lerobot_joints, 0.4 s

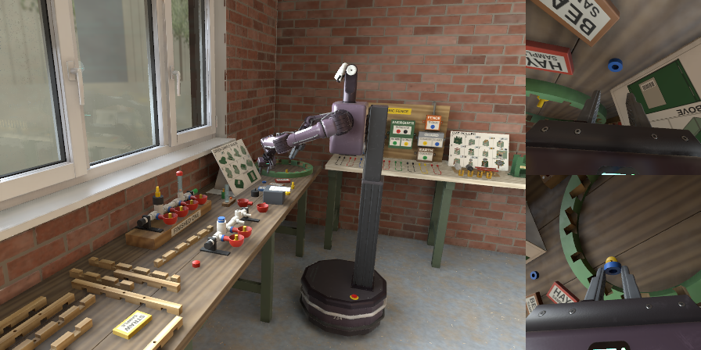R joints 97 92 -112 118 -54 -16 -44, 452 -401 129, 42 1 -91, -40 -90 -19, 24. L joints 67 11 -86 72 -45 -18 79, 570 -128 76, 31 -48 -82, 84 54 0, 40. Torso joints 740. Base. Camera -117 2078 692, 29 -92 -27, -95 -31 2
{"right_j1.pos": 97.3, "right_j2.pos": 92.0, "right_j3.pos": -111.8, "right_j4.pos": 117.5, "right_j5.pos": -53.5, "right_j6.pos": -16.3, "right_j7.pos": -44.1, "right_grip.pos": 22, "left_j1.pos": 67.4, "left_j2.pos": 11.1, "left_j3.pos": -86.0, "left_j4.pos": 72.1, "left_j5.pos": -45.1, "left_j6.pos": -17.7, "left_j7.pos": 78.9, "left_grip.pos": 37, "t1.pos": 740.1, "forward.pos": 0.0, "left.pos": 0.0, "turn_left.pos": 0.0}

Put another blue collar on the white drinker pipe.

{"right_j1.pos": 97.3, "right_j2.pos": 92.0, "right_j3.pos": -111.8, "right_j4.pos": 117.5, "right_j5.pos": -53.5, "right_j6.pos": -16.2, "right_j7.pos": -44.1, "right_grip.pos": 0, "left_j1.pos": 64.6, "left_j2.pos": 9.7, "left_j3.pos": -87.7, "left_j4.pos": 68.0, "left_j5.pos": -41.0, "left_j6.pos": -17.0, "left_j7.pos": 75.4, "left_grip.pos": 37, "t1.pos": 740.0, "forward.pos": 0.0, "left.pos": 0.1, "turn_left.pos": 0.0}
